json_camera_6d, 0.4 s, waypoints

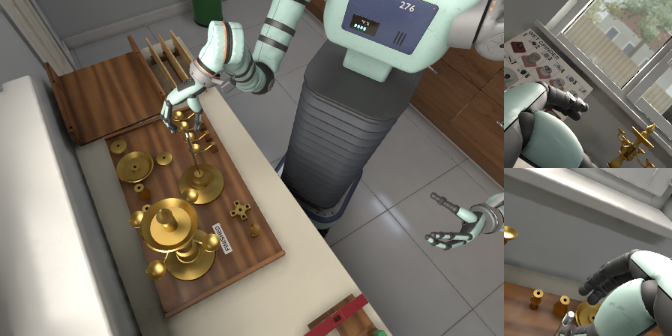R -151 -91 664, -3 77 63, -99 7 -13, 36, tips 13 15 105, 18 64 106, 3 64 105. L 383 100 618, -92 -38 9, 36 -76 54, 81, tips 13 10 103, 18 -89 104, 3 -89 105. Camera 829, 2 -49 -87
{"right": {"position": [-0.151, -0.091, 0.664], "rotation": [0.146, 0.631, -0.762, -0.989, 0.072, -0.130], "gripper": 0.036, "thumb": [0.013, 0.015, 0.105], "index": [0.018, 0.064, 0.106], "middle": [0.003, 0.064, 0.105]}, "left": {"position": [0.383, 0.100, 0.618], "rotation": [0.140, -0.527, -0.838, 0.365, -0.759, 0.539], "gripper": 0.081, "thumb": [0.013, 0.010, 0.103], "index": [0.018, -0.089, 0.104], "middle": [0.003, -0.089, 0.105]}}

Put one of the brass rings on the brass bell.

{"right": {"position": [-0.151, -0.094, 0.662], "rotation": [0.147, 0.631, -0.762, -0.989, 0.072, -0.131], "gripper": 0.038, "thumb": [0.013, 0.014, 0.105], "index": [0.018, 0.065, 0.106], "middle": [0.003, 0.064, 0.105]}, "left": {"position": [0.383, 0.100, 0.619], "rotation": [0.139, -0.526, -0.839, 0.365, -0.760, 0.537], "gripper": 0.081, "thumb": [0.013, 0.010, 0.103], "index": [0.018, -0.089, 0.104], "middle": [0.003, -0.089, 0.105]}}
